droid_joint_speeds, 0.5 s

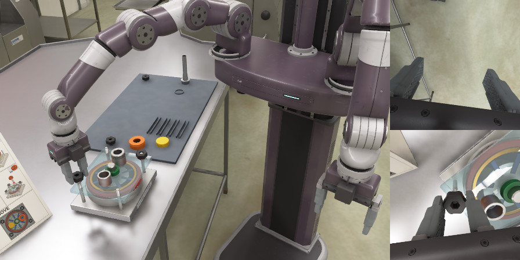R joints 16 71 11 45 0 53 -99, 590 -344 934, 0 0 -100, -99 12 0, 34. L joints 21 26 27 108 0 19 -21, 377 311 993, 0 0 -100, 0 100 0, 94. Torso joints 828. Base. Camera 1026 430 1630, -64 -52 -56, -61 79 -3

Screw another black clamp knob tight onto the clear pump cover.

[0.00, 0.02, 0.00, -0.01, 0.00, 0.00, 0.00, 0.74, 0.00, 0.00, 0.00, 0.00, 0.00, 0.00, 0.00, 0.00, 0.000, 0.000, 0.000, 0.000]
